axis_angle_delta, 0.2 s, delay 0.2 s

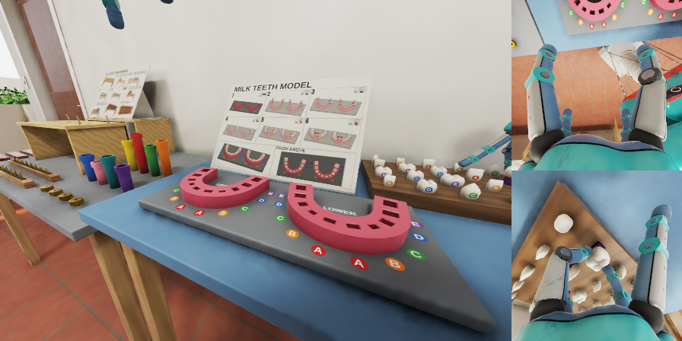R 379 -647 861, 0 1 -100, -78 62 1, 23, tips 0 -18 123, 87 0 116, 0 19 123, -86 0 117. L 391 90 1091, 0 0 -100, 0 -100 0, 126, tips 0 73 123, 73 0 123, 0 -73 123, -73 0 123. Base. Head -13 19. Camera 169 -21 981, 92 -21 -33, -22 -97 0

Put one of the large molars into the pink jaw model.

right position: 0.2 3.1 3.6; rotation: 0.00 0.00 -1.00 9.4; gripper: 0.9; thumb: 0.0 1.1 -0.5; index: -0.2 0.0 0.1; middle: 0.0 -1.4 -0.7; ring: 0.0 0.0 0.0
left position: 0.0 0.0 0.0; rotation: 0.06 -1.00 0.04 0.1
base: 0.0 0.0 0.0
